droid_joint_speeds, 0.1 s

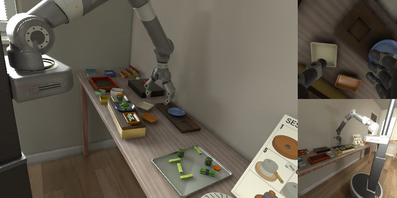R joints 3 53 -1 87 -11 46 55, 675 -47 94, 0 -1 -100, 31 -95 1, 96, tips 0 -61 176, 30 59 178, 0 59 178, -30 59 178. Torso joints 914. Base. Camera -198 -781 580, 67 62 -40, 70 -70 9

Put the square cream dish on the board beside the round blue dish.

[-0.36, -0.04, -0.07, 0.29, 0.18, -0.35, 0.52, 0.36, 0.000, -0.006, -0.009, 0.000, 0.005, -0.010, 0.000, 0.000, 0.000, 0.000, 0.000, 0.000, 0.000, 0.000, 0.000, 0.00]
